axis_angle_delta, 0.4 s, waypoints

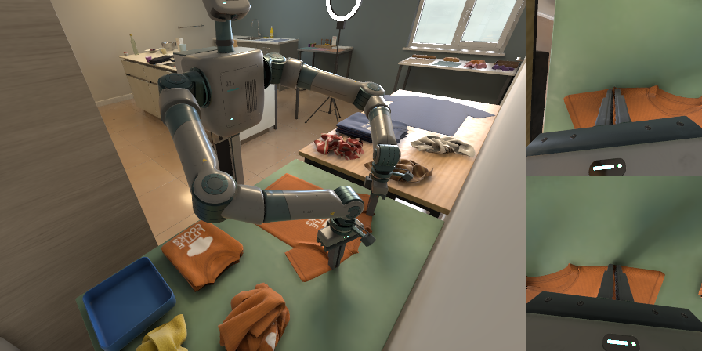R 666 -132 14, 0 1 -100, -36 -93 -1, 6. L 647 172 14, 0 -1 -100, 44 -90 1, 6. Base. Camera 852 -616 699, -59 57 -57, 72 70 -4

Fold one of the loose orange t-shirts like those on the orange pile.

right position: -0.4 0.7 3.9; rotation: -0.37 0.00 0.93 2.0; gripper: 0.7
left position: -0.2 -0.9 3.9; rotation: 0.22 -0.06 -0.97 2.5; gripper: 0.7
base: 0.0 0.0 0.0
